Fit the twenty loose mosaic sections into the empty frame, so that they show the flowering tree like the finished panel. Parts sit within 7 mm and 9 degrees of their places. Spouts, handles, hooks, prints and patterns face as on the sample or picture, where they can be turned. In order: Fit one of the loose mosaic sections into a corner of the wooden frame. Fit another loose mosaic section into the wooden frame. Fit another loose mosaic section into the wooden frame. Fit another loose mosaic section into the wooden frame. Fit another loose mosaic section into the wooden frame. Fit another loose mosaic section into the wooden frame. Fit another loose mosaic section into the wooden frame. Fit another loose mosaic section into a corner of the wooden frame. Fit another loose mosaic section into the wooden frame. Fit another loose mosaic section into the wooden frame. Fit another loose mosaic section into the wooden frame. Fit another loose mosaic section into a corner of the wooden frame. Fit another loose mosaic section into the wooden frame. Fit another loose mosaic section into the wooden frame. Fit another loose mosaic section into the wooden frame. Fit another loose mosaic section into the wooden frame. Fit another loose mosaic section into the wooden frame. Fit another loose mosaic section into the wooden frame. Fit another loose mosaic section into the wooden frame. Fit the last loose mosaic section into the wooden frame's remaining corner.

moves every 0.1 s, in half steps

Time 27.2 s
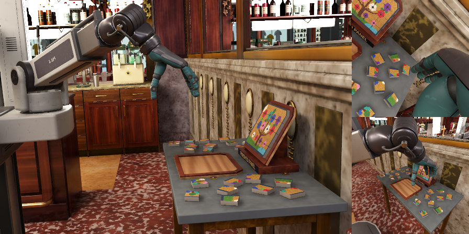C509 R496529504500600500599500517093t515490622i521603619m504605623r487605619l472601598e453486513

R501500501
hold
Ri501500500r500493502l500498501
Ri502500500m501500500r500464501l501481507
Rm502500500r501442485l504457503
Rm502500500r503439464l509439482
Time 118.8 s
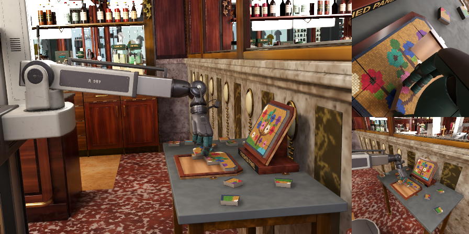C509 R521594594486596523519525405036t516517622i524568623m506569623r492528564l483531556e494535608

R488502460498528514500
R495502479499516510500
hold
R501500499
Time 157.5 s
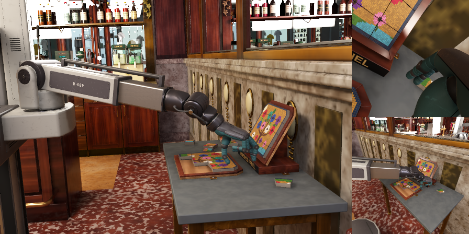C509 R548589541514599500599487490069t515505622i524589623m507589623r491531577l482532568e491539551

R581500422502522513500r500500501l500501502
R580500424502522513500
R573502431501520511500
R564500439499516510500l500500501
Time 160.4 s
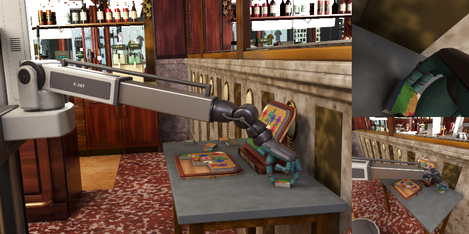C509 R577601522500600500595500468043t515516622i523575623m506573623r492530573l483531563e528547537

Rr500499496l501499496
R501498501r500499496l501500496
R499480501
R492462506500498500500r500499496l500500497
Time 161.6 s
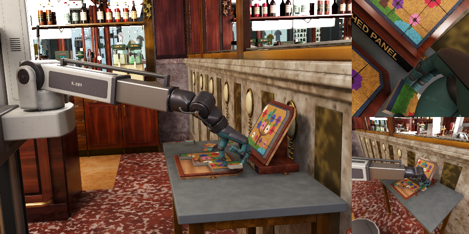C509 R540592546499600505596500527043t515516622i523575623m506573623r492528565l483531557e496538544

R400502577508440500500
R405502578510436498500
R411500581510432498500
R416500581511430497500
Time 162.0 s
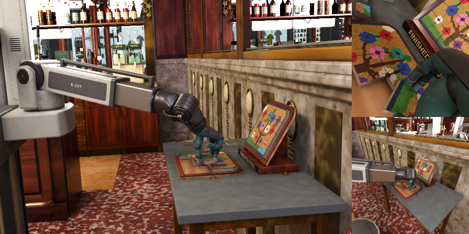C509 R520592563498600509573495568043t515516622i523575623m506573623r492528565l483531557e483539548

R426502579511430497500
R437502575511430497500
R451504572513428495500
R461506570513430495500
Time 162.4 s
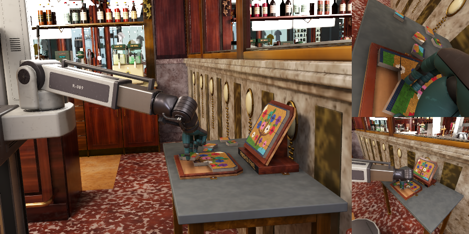C509 R507592579496599515530487595043t515516622i523574623m506573623r492528565l483531557e482542554

R475506561511436494500
R486504552510446495500
R493504537508458497500
R497502524506470497500
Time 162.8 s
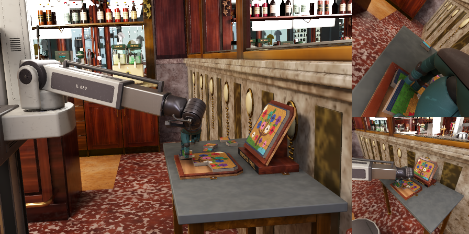C509 R504593589494598519494481598043t515516622i523574623m506573623r492528565l483531557e489544561

R501500514
R502500504503496500500
hold
hold
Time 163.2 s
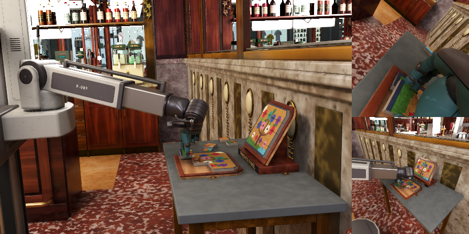C509 R504593590494598520490479597043t515516622i523574623m506573623r492528565l483531557e491545562

R503512500502500504500
R503524500503498506500
R503522500
R501514501501500501500
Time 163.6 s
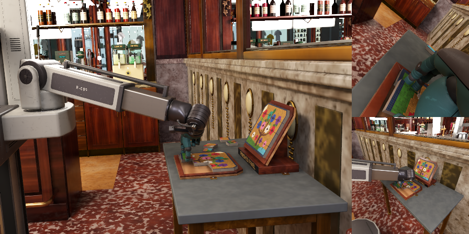C509 R504597590491597522489477597043t515516622i523574623m506573623r492528565l483531557e493549561

R502508504
R502504504
hold
R501500501
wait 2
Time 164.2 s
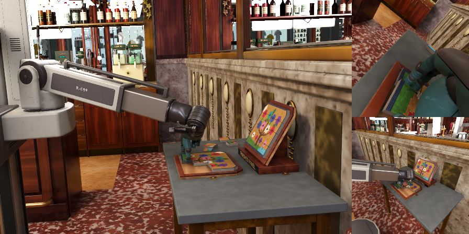C509 R504598591491597522490477597043t515516622i523574623m506573623r492528565l483531557e493550562

R501500501t500515497i500492499m500493498
R500502503t500505500i500497500m500498500r500500499
Rt500499500i500501500m500501500r500500501
Rr499500500
R500500500t500499500i500501500m500501500r500500499
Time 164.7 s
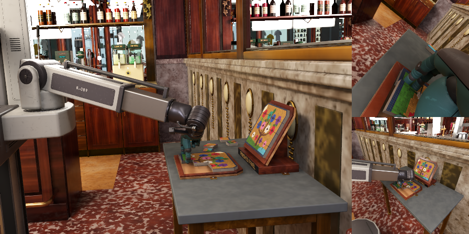C509 R504598591491597522490477597046t514514622i524576623m507575623r492528566l483531557e493550562

R500496500i500501500r500500499
R501480501500502500500t501497500i500503500m500503500
R507462507497506500500t501494500i500508500m500508500r500500503l500500503
R527456533494524503500t501492500i500510500m500512500r500501506l500500505
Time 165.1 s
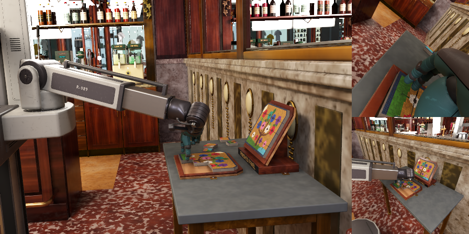C509 R505594592491597521492478597053t515511622i524579623m507578623r492528567l483531557e492546563

R551462560490544508500t500493500i500509500m500511500l499501510
R566478579488560508500t500497500l499500506
R577492591486568506500t500501500r500501503
R580498597486572506500r500501503l500501502
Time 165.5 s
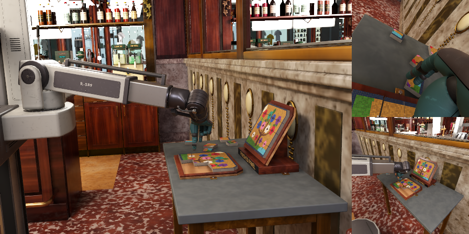C509 R517589607493599515531488594068t515505622i524588623m507589623r492529573l482531565e492539578

R580500597487574505500l500501502
R580500597487576502500r499502504l500501505
R580500597487576499500
R580500597487574499500
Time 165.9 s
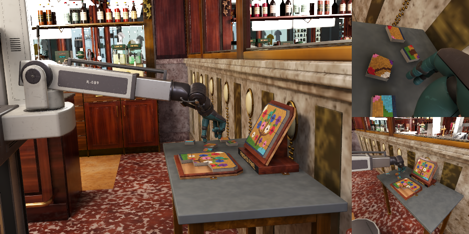C509 R534589627495600508576498565067t515506622i524588623m507589623r491531577l482532569e494536603

R578500595489572498500l500501502
R574500588490566496500
R565498577491558495500
R550498558494546495500
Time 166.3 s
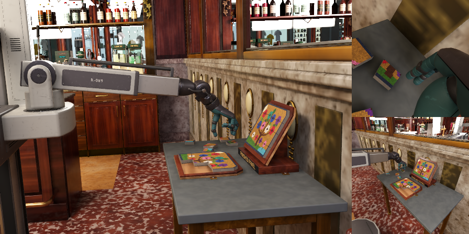C509 R549589645498600502597502522067t515507622i524588623m507589623r491532578l482532570e500535630

R535500539496532496500
R518500519497516497500
hold
R501500499
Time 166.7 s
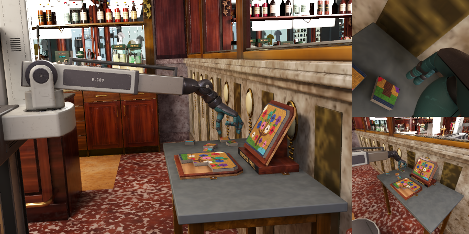C509 R554588651500600500600500507067t515507622i524588623m507589623r491532578l481532570e503535639

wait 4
R500502497
hold
hold
hold
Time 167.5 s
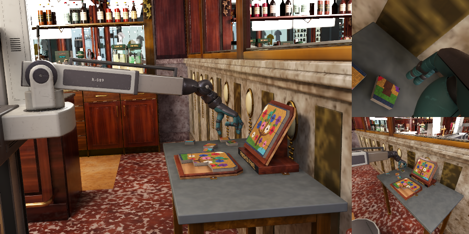C509 R554589651500600500600500508067t515507622i524588623m507589623r491532578l481532570e503536639

R511516512501494501500t500504500i500499500m500497500
R520534526501490501500t500505500i500498500m500495500
R520548526500490500500i500497500
R514552518500492500500t500503500i500496500m500495500
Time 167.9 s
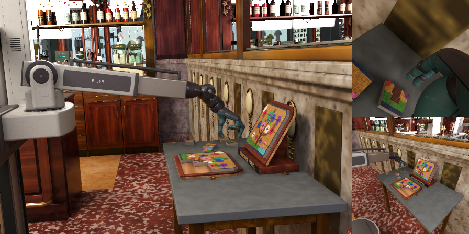C509 R557595655500600500599500513060t515511622i524586623m507585623r491532578l481532571e506541641

R506540508i500496500m500495500
R501524501t500502500i500496500m500494500
R500510500t500502500i500496500m500494500
Rt500503500i500496500m500494500
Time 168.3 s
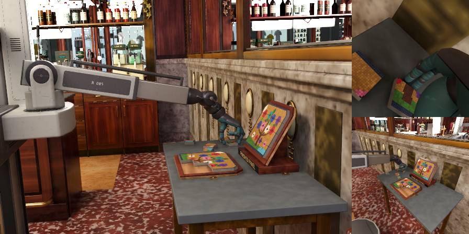C509 R557601656500600500599500515052t515513622i524581623m507578623r491532578l481532571e507546642

Rt500503500i500496500m500494500
Rt500503500i500496500m500494500
Rt500503500i500496500m500494500
Rt500503500i500495500m500493500
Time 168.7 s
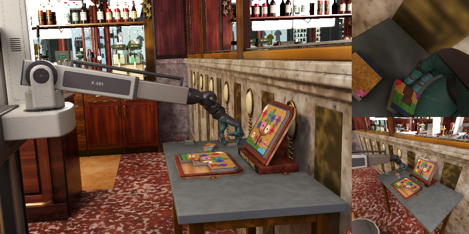C509 R557601656500600500599500515043t515516622i524576623m507572624r491532578l481532571e507546642

Rt500499500i500494500m500499499
Ri500494500
Ri500494500
Ri500494500
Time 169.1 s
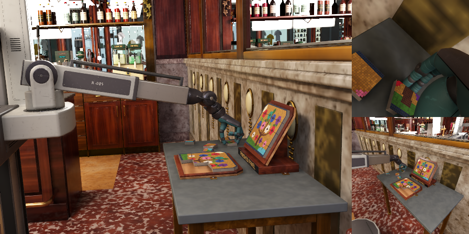C509 R557601656500600500599500515041t515514622i524570623m507571623r491532578l481532571e507546642

Rt500508499i500498500m500497500l501500500
Rt501516498i499496499m500494499r500499496l501499497
Rt502522495i499492498m499491497l502499496
Ri499490498m499491497r500499496
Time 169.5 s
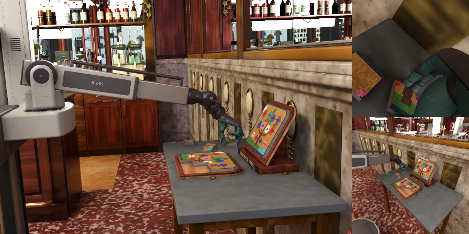C509 R557601656500600500599500515038t515517622i524570623m507570623r491531577l482532569e507546642

R501496499t502521495i499488497m499488496r500499496l502500496
R500480497r500499496l501499496
R494462489i498488498r500499496l501499496
R473458465500500497500m500489497r500499496l501499496
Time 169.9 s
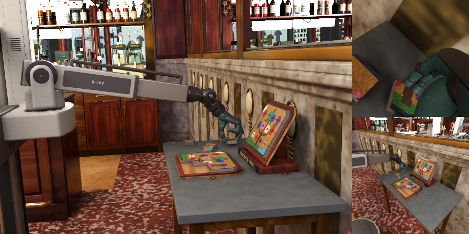C509 R557597655500600500599500515037t515517622i524569623m506569623r491530572l483531563e507543641

R449466437500502497500r500499496l501500496
R432478411501504496500t501521495r500499496
R426492398501504496500r500499496l500500498
R428498389501504496500r500500496l500501498
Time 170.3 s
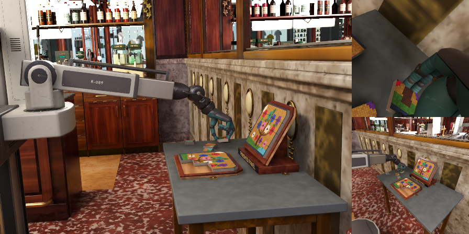C509 R544592638503600501599496513037t515517622i523569623m506569623r492529568l483530559e491539626

R435500384500504494500r500500496
R444502380500504494500
R456502376500504494500r500500497
R467500373500504494500
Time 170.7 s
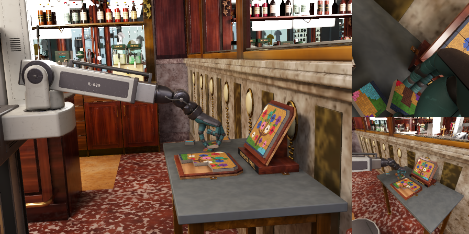C509 R532592613508600501599492510037t515517622i523569623m506569623r492529565l483531557e476539605

R478500372500504494500
R491500381498504496500
R505500396500504497500
R509500422500504497500
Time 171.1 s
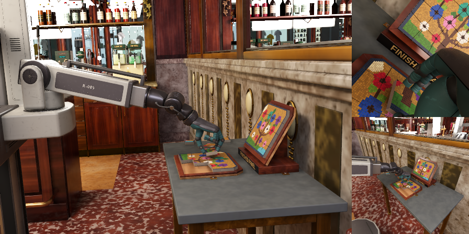C509 R529592588512599502599488507037t515517622i523569623m506569623r492529565l483531556e472540585

R510500447
R507500474499502499500
hold
hold
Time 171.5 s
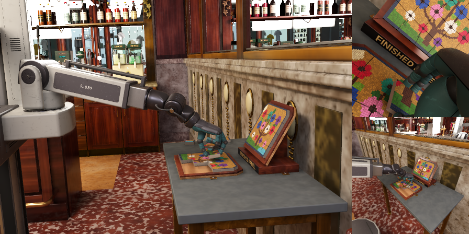C509 R530592581513599501599487506037t515517622i523569623m506569623r492529565l483531556e473541580

R500500500
B499500500
B491501500
B476502500
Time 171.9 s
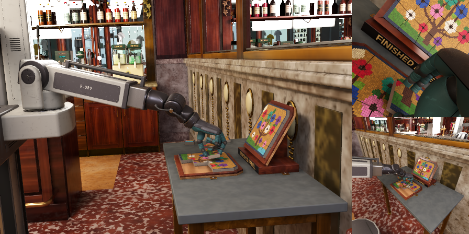C509 R529593580513599501599487506037t515517622i523569623m506569623r492529565l483531556e471541580

R497496500 B461504500
B453505500
B454505500
B463503500
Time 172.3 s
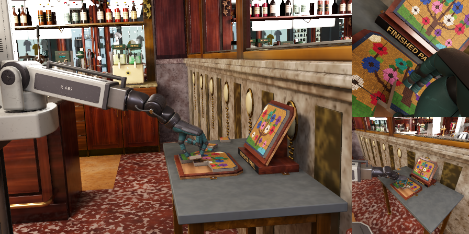C509 R510592579513599501599487506037t515517622i523569623m506569623r492529565l483531556e453541579

B479502500
hold
hold
hold
